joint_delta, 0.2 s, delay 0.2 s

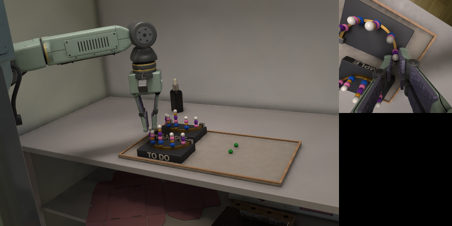R joints -42 95 86 97 84 94 110, 749 -60 85, 0 0 -100, -25 97 0, 11. Torso joints 483. Base. Camera -147 -409 431, 90 29 -32, 28 -96 -8

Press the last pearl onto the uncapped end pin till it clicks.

R500496505502505496499497 B500500500
